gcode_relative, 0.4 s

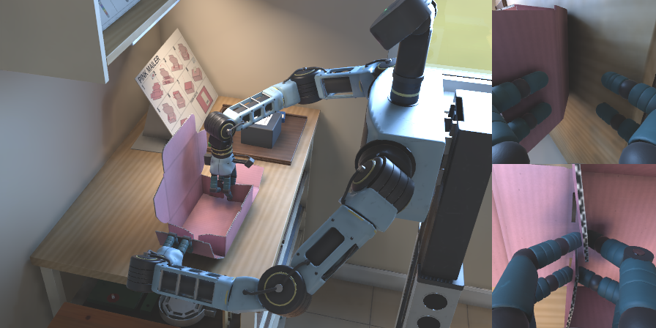R 496 -110 33, -6 1 -100, -1 100 1, 0, tips 19 2 126, 19 16 131, -19 7 117, -19 -7 118. L 512 212 55, -5 -81 -59, 4 58 -81, 48, tips 18 33 118, 19 -31 118, -19 -32 118, -19 32 118. Base. Camera 114 1158 1062, 20 -79 -58, -97 -25 1

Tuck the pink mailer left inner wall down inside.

T2 G91 G1 X-3.6 Y-53.0 Z19.9 A-2.1 B0.0 C0.0 S51.3
T2 M100 (thumb) 0.0 -0.6 -1.0
T2 M100 (index) 0.0 0.5 -1.0
T2 M100 (middle) 0.0 1.0 -1.0
T2 M100 (ring) 0.0 -0.9 -1.0
